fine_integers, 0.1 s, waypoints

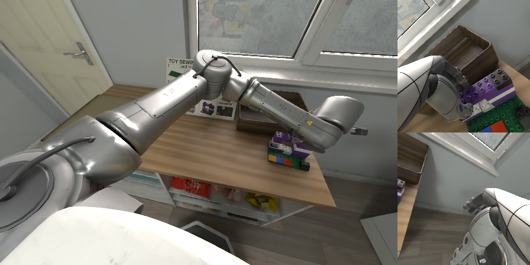R 463 -470 248, 0 0 -100, 97 -26 0, 104, tips 9 -10 133, 25 112 135, 7 113 135, -11 113 131. L 616 -189 107, 0 0 -100, -99 -12 0, 30, tips 14 -25 133, 26 -71 135, 7 -71 134, -11 -46 60. Base. Head 24 48. Camera 126 29 534, 61 27 -74, 41 -91 0
46322,-47043,24789,24892,19144,-14,10370,876,-998,13307,2488,11225,13492,651,11269,13534,-1136,11309,13134,61638,-18868,10741,-23511,20787,-3,3001,1448,-2506,13299,2576,-7105,13500,683,-7149,13411,-1080,-4636,5996,0,0,0,4180,8372

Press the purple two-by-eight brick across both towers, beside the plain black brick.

46343,-47031,24774,24830,19198,-12,10370,877,-993,13308,2491,11221,13493,655,11266,13535,-1140,11305,13136,61441,-18032,12921,-23510,20785,-4,3506,1348,-2206,13299,2576,-7605,13501,683,-7649,13411,-1075,-4551,6055,13,-38,2,4177,8371
